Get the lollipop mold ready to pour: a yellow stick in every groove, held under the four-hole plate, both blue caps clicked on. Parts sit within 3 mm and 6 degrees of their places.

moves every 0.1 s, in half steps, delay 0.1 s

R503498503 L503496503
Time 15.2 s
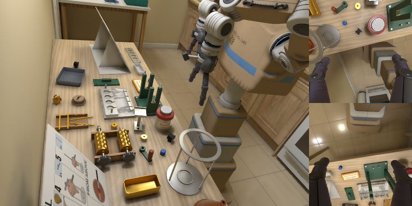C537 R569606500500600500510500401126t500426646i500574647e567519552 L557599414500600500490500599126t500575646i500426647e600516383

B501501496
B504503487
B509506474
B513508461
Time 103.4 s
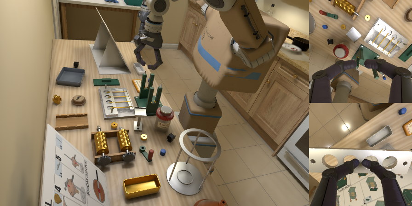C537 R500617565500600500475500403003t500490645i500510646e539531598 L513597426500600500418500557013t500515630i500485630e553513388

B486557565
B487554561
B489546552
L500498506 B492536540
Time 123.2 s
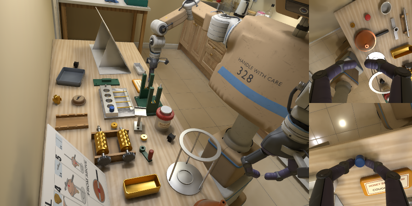C537 R523662526500600500505500400019t500481646i500517646e562558544 L580597323500600500400500507013t500515630i500485630e632513311

R503494500t500523488i500467480
R501468498i500467481
R498440496500498500500t500524489i500466481
R479422482500494500500
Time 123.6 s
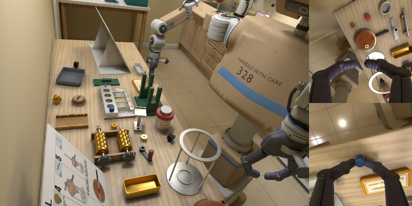C537 R523660526500600500505500400015t500483644i500514645e563558544 L580597323500600500400500507013t500515630i500485630e632513311

R454422465501492498500
R429440444501490498500e420486470
R415468434500488497500
R408486426500488497500
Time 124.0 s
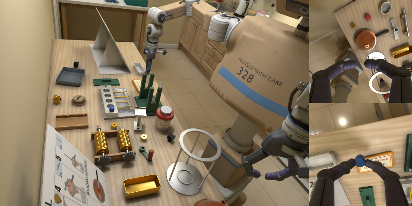C537 R514646520500600500510500400015t500483645i500514645e557554542 L580597323500600500400500507013t500515630i500485630e632513311

R407492427500490500500
R408496428502490501500
R410496430502488501500
R410496427502488501500e409518416
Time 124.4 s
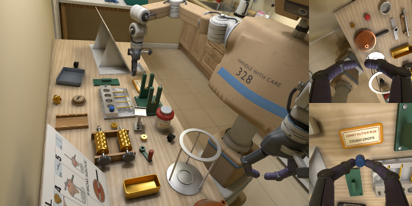C537 R492644504502600500519500402015t500483645i500515645e532560527 L580597323500600500400500507013t500515630i500485630e632514311

R411498428500490500500e418510405
R408498428502490501500e420498391
R411500431502490501500e428492379
R424500442503490503500e445488381
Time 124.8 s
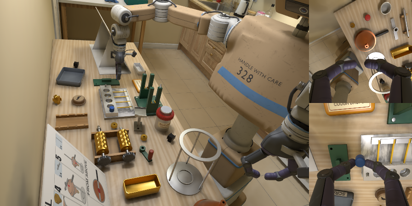C537 R473645489503600500526499403015t500483645i500515645e515560505 L580597323500600500400500507013t500515630i500485630e632513311

R445502460503492503500e462494398
R470502479
R491498495
R502496501500500503500
